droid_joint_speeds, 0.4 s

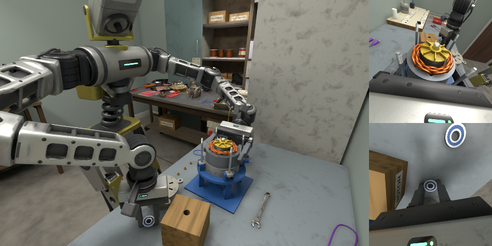R joints 77 66 -106 115 -108 67 110, 356 -284 13, 0 0 -100, -83 -56 0, 30. L joints 72 21 -96 65 -21 52 -98, 486 -63 121, -18 -92 -34, -98 19 0, 102. Torso joints 419. Base. Camera 592 -540 426, -41 83 -39, 90 43 -2

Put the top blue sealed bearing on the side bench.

[0.00, 0.00, 0.00, 0.00, 0.00, 0.01, 0.00, 0.62, 0.00, 0.00, 0.00, 0.00, 0.00, 0.00, 0.00, 0.17, -0.001, 0.000, 0.000, 0.000]
